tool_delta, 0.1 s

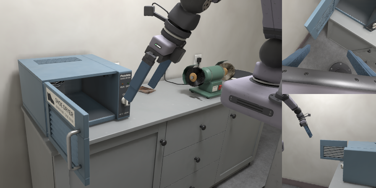R 17 220 634, -39 90 20, 48 1 88, 128. Camera 1331, 2 35 94, 100 -6 0

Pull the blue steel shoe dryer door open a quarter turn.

done
